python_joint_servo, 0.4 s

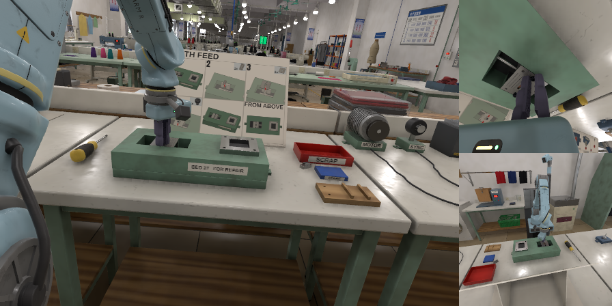R joints -6 32 -11 104 -6 52 -77, 561 -17 76, 0 -1 -100, -81 58 -1, 7. Torso joints 436. Base. Camera -56 -173 298, 93 -1 -36, 3 -100 8
arm.servo_j([-0.099, 0.561, -0.184, 1.813, -0.106, 0.904, -1.341])
arm.gripper.move(0.007)
torso.move(0.436)
base.move(0.000, 0.000, 0.000)

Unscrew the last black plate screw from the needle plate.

arm.servo_j([0.106, 0.552, 0.090, 1.816, -0.309, 0.899, -2.116])
arm.gripper.move(0.000)
